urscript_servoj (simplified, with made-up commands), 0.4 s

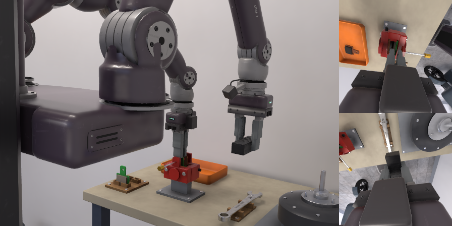R joints 10 18 36 98 1 28 -12, 415 -251 211, 0 1 -100, 1 -100 -1, 31. L joints -26 40 46 54 0 40 -64, 480 -15 131, 0 0 -100, -100 0 0, 10. Torso joints 820. Base. Camera -443 -603 427, 81 56 -16, 57 -82 4
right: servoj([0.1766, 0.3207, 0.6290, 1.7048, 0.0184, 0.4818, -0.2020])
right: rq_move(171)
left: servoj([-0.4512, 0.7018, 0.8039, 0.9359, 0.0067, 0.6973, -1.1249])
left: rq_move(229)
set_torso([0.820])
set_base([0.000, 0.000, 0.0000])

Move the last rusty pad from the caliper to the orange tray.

right: rq_move(255)
left: servoj([-0.4394, 0.7806, 0.7421, 0.8665, -0.0021, 0.7491, -1.1227])
left: rq_move(228)
